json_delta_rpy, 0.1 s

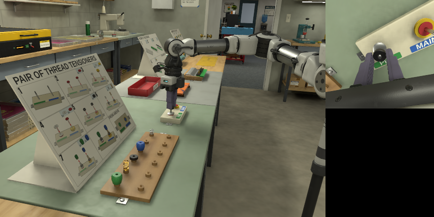R 668 -328 64, 0 -1 -100, -54 -84 0, 23. Camera 781 711 399, -7 -94 -32, -100 7 3

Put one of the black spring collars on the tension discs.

{"arm": {"position": {"x": 0.0, "y": 0.0, "z": -3.1}, "grip": 0.14}}
